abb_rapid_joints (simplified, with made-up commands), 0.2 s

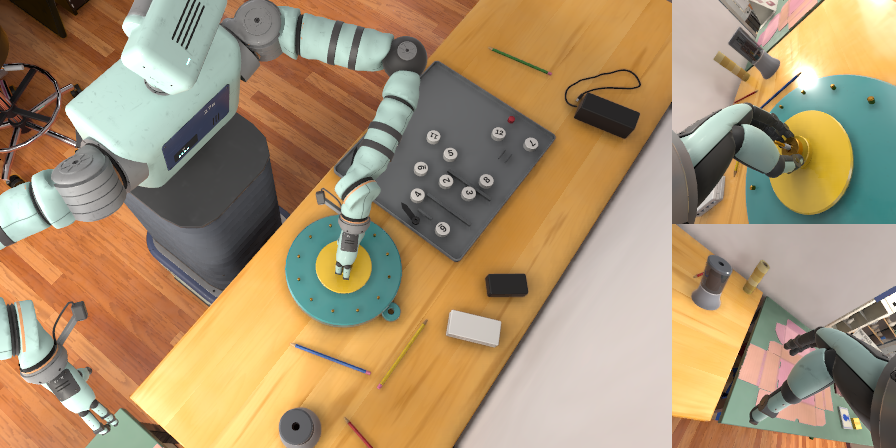R joints 126 141 -95 131 -121 88 -170, 361 -482 262, 1 0 -100, 94 -34 0, 81, tips 13 -10 103, 18 89 104, 3 90 105. L joints 92 51 -86 109 78 -47 42, 501 11 58, 0 0 -100, -51 86 0, 20, tips 14 -22 104, 20 -56 105, 5 -54 104. Torso joints 157. Base. Camera 718 -311 1198, -23 31 -92, 79 61 1
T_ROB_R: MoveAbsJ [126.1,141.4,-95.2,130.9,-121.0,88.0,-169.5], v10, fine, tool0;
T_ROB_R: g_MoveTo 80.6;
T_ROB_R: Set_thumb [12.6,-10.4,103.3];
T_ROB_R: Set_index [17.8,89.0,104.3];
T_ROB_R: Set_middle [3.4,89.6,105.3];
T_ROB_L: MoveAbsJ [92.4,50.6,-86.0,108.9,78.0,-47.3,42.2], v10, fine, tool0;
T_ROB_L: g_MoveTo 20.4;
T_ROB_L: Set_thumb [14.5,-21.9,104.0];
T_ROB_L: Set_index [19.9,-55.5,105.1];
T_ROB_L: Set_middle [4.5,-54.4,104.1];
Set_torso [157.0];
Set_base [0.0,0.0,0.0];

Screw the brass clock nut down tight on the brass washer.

T_ROB_R: MoveAbsJ [126.1,141.5,-95.2,131.0,-121.0,88.0,-169.5], v10, fine, tool0;
T_ROB_L: MoveAbsJ [93.0,50.5,-86.5,105.0,92.1,-43.1,18.2], v80, fine, tool0;
T_ROB_L: g_MoveTo 5.5;
T_ROB_L: Set_thumb [15.5,-49.7,92.5];
T_ROB_L: Set_index [17.9,-39.3,99.2];
T_ROB_L: Set_middle [4.6,-43.5,99.7];
Set_base [-0.1,-0.1,0.0];
